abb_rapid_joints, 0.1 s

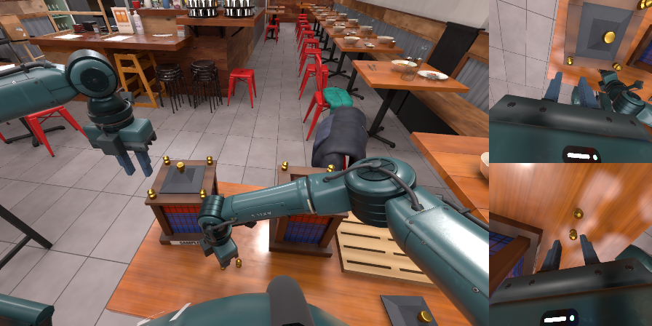R joints 78 -11 -116 77 -98 65 -40, 347 119 62, 0 0 -100, -73 -68 0, 36. L joints 97 69 -89 115 96 -96 51, 398 307 318, 0 0 -100, 7 -100 0, 32. Torso joints 459. Base. Camera 112 14 634, 74 13 -66, 17 -99 0
T_ROB_R: MoveAbsJ [77.7,-11.3,-116.2,77.5,-97.7,64.8,-39.5], vmax, fine, tool0;
T_ROB_R: g_MoveTo 36.0;
T_ROB_L: MoveAbsJ [97.5,68.8,-88.7,115.0,96.3,-96.4,50.7], vmax, fine, tool0;
T_ROB_L: g_MoveTo 31.8;
Set_torso [458.7];
Set_base [0.0,0.0,0.0];

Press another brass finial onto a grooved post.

T_ROB_R: MoveAbsJ [76.6,-11.4,-117.1,77.6,-98.9,64.0,-38.1], vmax, fine, tool0;
Set_base [-0.1,-0.1,0.0];
